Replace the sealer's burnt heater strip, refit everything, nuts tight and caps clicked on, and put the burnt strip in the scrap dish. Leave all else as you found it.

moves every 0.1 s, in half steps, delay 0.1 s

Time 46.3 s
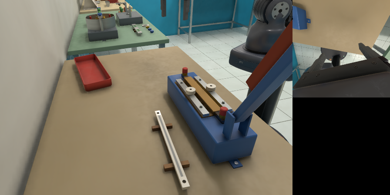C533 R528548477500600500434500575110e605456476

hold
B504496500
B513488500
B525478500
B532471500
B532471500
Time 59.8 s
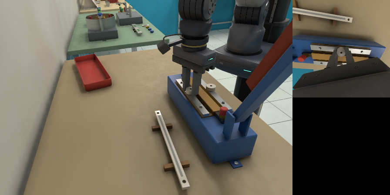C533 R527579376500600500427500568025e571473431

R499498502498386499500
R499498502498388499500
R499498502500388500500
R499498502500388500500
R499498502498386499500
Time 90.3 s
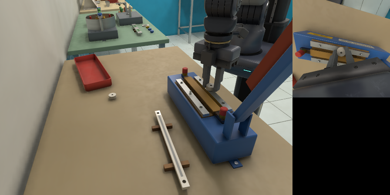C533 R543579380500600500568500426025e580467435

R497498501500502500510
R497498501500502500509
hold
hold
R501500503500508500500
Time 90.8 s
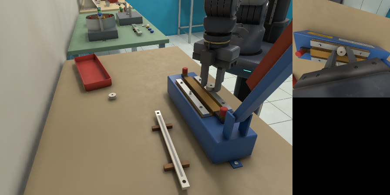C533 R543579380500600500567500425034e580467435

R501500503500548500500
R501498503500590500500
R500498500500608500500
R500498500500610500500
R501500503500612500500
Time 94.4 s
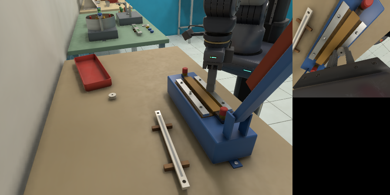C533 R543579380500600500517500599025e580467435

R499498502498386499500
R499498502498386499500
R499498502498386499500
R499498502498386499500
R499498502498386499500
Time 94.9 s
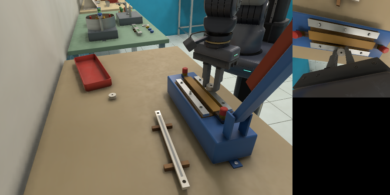C533 R543579380500600501421499561025e580467434

R499498502498388499500
R499498502498386499500
R499498502499386497500
R499498502499386497500
R499498502499388497500
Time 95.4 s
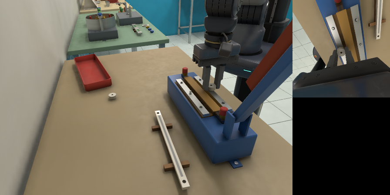C533 R543579380500600500413500451025e580467435

R497498501499386497500
R497498501498388499500
R497498501498388499500
R497498501500388500500
R497498501500386500500
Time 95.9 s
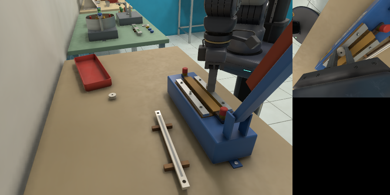C533 R543579380500600500491500400025e580467435

R497498501498388499500
R497500501498394499500
R497500501498436499500
R497500501498478499500
R497500501500496500500
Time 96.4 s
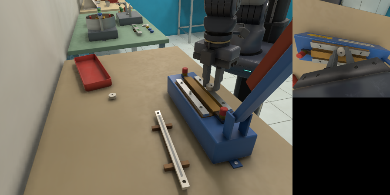C533 R543579380500600500567500426025e580467435

hold
hold
R497500501498502499510
R497500501498502499509
hold
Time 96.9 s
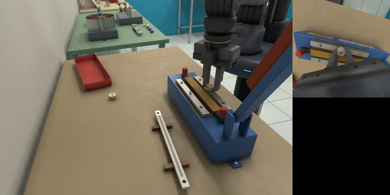C533 R543579380500600500568500426030e580467435

hold
R502498501500508500500
R501498503500548500500
R499498502500590500500
R499498502500608500500
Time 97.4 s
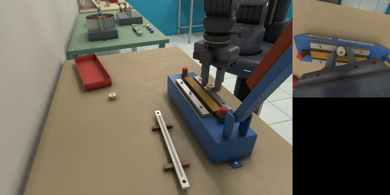C533 R543579380500600500547500412034e580467435

R499498502502614501500
R501498503502614501500
R502500501500614500500
R501500503500612500500
R499498502500612500500
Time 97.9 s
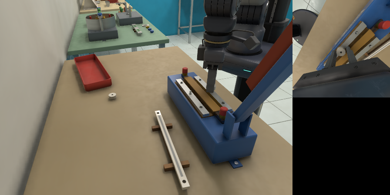C533 R543579380500600500437500422034e580467435

R499498502500612500500
R499498502500612500500
R501500503500614500500
R501500503500612500500
R499498502500614500500
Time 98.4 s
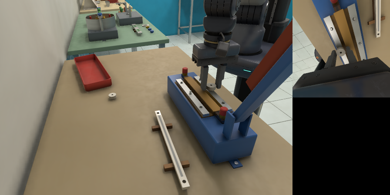C533 R543579380500600500400500507034e580467435

R499498502500614500500
R499498502500612500500
R502498501500614500500
R502498501500614500500
R499500502500614500500
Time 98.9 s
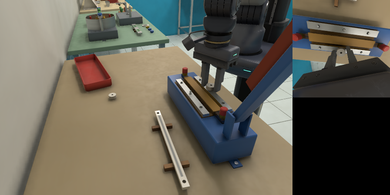C533 R543579380500600500459500591034e580467435

R499500502500614500500
R499498502500612500500
R501498503500612500500
R501498503500606500500
R501500503500566500500
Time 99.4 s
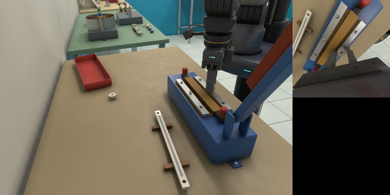C533 R543579380500600500560500580034e580467435

R499500502500522500500
hold
hold
R501498503498500499466
hold
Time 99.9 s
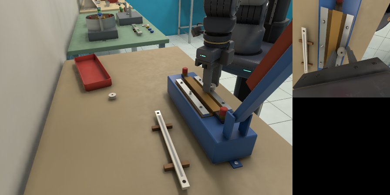C533 R543579380500600500574500567032e580467435

R499498502
hold
R499498502499492502500
R499498502499450502500
R499498502500406500500
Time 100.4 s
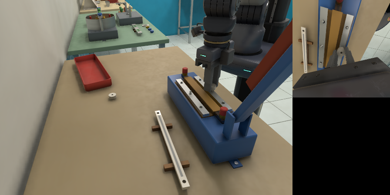C533 R543579380500600500569500572025e580467435

R499498502500386500500
R499498502498382499500
R499498502498382499500
R499498502498382499500
R499498502498380499500
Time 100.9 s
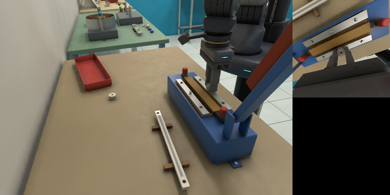C533 R543579380500600500470500595025e580467435

R499498502498382499500
R499498502498382499500
R499498502498384499500
R499498502498380499500
R499498502498382499500
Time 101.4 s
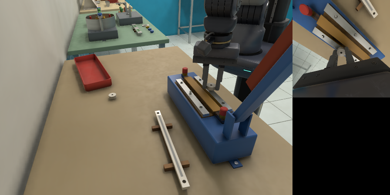C533 R543579380500600501401500514025e580467435

R499498502498384499500
R499496502499382497500
R499496502499382497500
R497494501499382497500
R497494501498382499500
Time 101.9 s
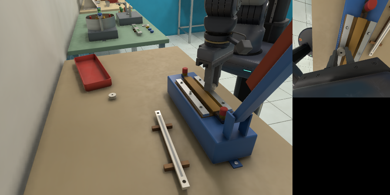C533 R543579380500600500443500418025e580467435

R497494501498382499500
R497492501500382500500
R499494502500390500500
R499498502500432500500
R499498502498476499500
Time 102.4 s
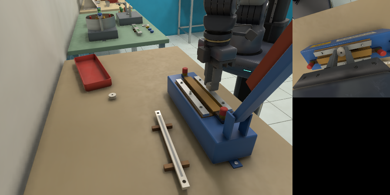C533 R543578380500600501543500410025e580467435

hold
R499498502499500502500
hold
hold
R499470502
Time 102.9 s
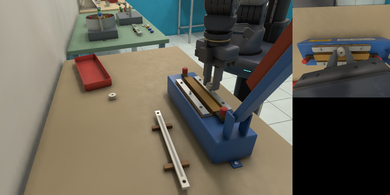C533 R543578380500600500547500412025e580467435

R498444512
R495456560500506500500
R494484611500512500500
R494496623500512500500
R493498614500510500500
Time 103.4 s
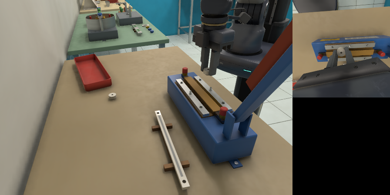C533 R542570395500600499542500409025e585459450

R493500608503510499500
R494500606503510499500
R494502606500510500500
R495510604500510500500
R496530594502510501500
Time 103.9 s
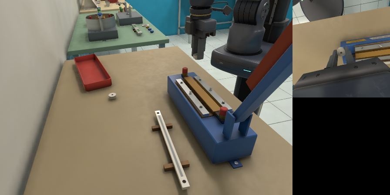C533 R541571425501600499533499405025e591455464

R494554581502510501500
R495578556502510501500
R497594531502510501500
R500592513502508501500
R501580504500506500500
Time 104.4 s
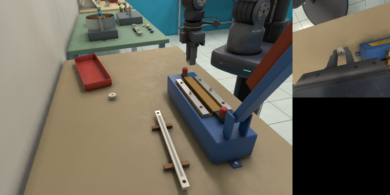C533 R540590441501600500524500403025e576460460

R500554500
R500532500
R500514500499500502500
hold
hold
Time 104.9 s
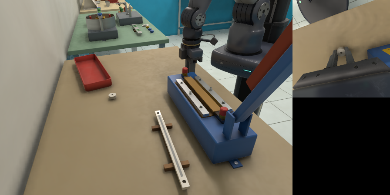C533 R540600441500600500522500402025e569463456

R502504501500500500510
R502504501500500500503
R500498500
R500464500
R500432500500506500500
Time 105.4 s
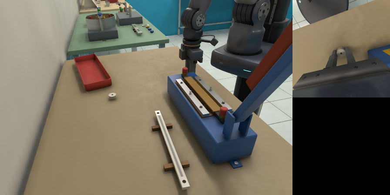C533 R540600440500600500522500402028e571462457

R501412496500534500500
R501406485500562500500
R503412463500568500500
R507430439501562498500
R506456417501560498500
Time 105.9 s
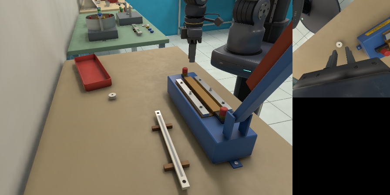C533 R541576435500600500479500402028e590455465

R506480407500558500500
R508494401500558500500
R509498399498558499500
R508500401498558499500
R508500401498558499500
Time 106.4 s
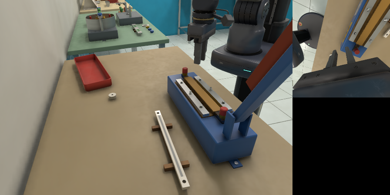C533 R542572408500600500431500427028e586458453

R509500399500560500500
R509500403500558500500
R506508417498552499500
R505512438498544499500
R503510467498526499500
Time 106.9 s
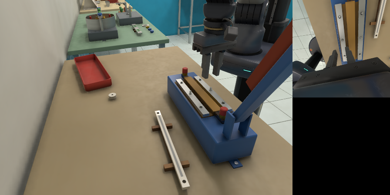C533 R544574382500600501403500475028e582465438

R501502490
R499498502
hold
R499498502500500500493
R499498502
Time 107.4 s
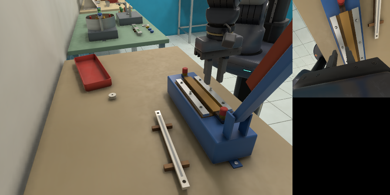C533 R544574380500600500402500478028e582465437

hold
hold
R501502503
R501510504
R501520504
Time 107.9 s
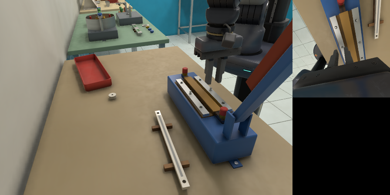C533 R544575380500600500402500478021e581466437

R499524504
R499524502
R499518502
R499510502
R497502501
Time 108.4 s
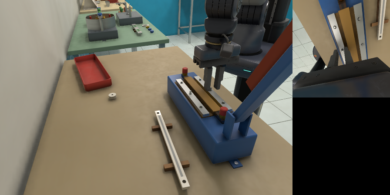C533 R544581380500600500402500478021e580468434

R496500501
R496498501
R496498501
R496502501
R497504501
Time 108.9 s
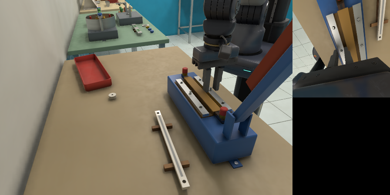C533 R543581380500600500402500478020e579468434

R499508502
R499510502
hold
hold
hold
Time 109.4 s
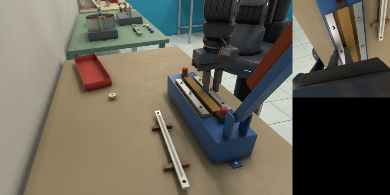C533 R543582380500600500402500478021e579468433

R499500502500500500479
hold
hold
hold
R499480502
R499446502
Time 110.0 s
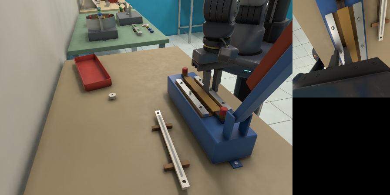C533 R543581380500600500402500478018e579468434

R521434512
R561454532
R584492543
R584528543
R568560535
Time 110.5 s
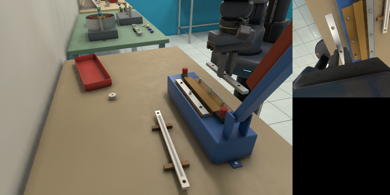C533 R558575387500600500402500478018e589461443

R543586522
R519596511
R507590505
R501570503
R499544502
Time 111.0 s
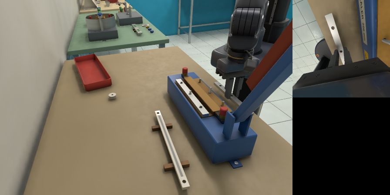C533 R565598390501600500402501478018e585468431

R499522502
R499508502
hold
hold
R499502502499500502510
R499502502500500500504
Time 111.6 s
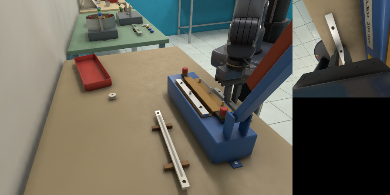C533 R564601390500600500402500478021e584469429

R499482502
R499446502
R496416499
R491402497
R473406492
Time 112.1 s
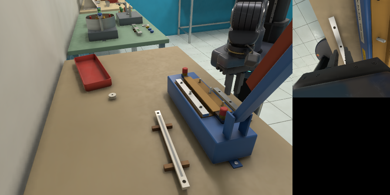C533 R563582389500600500402500478022e589462439

R448420484
R427444474500500500500
R410470468
R402490465
R402498465
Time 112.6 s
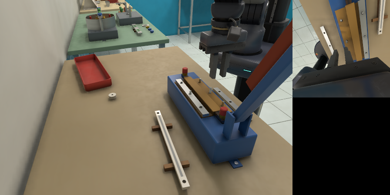C533 R543572382501600500402501478022e582464439

R410504468
R425512473
R449512482
R479506493
hold
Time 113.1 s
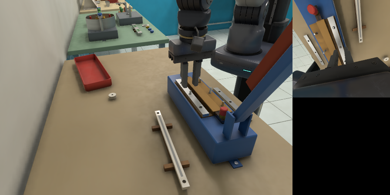C533 R526574376501600500402501478022e572472432

R501498503
hold
R501504503
R501516503
R501526503
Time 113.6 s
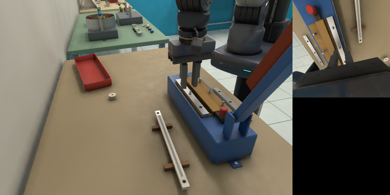C533 R526576376500600500402500478022e571472432

R501526503
R501520503
R501512503
R504506501
R506500502
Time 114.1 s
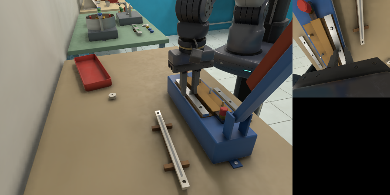C533 R527581376500600500402500478022e570474430

R505498504
R505498504
R505500504
R504502501
R501506503
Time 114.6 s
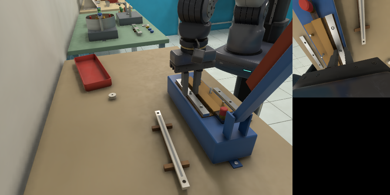C533 R527581377500600500402500478021e571474431

R501508503
R501506503
hold
hold
hold
R502500501500500500479
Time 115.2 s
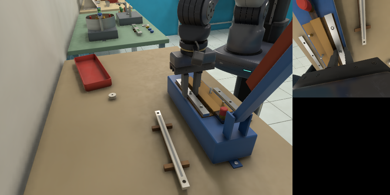C533 R527582377500600500402500478021e570474430

hold
hold
R499500502
R499482502
R499448502
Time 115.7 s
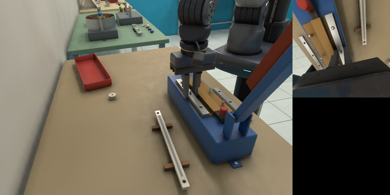C533 R527581377500600501402501478018e571474431

R478434501
R439450499
R408472497
R400490496
R398500495
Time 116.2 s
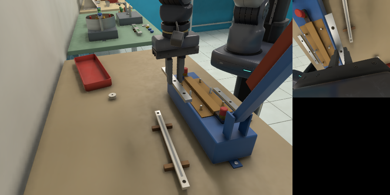C533 R510570376501600500402501478018e564477431

R398506495
R403520497
R414542497
R437568499
R464586500
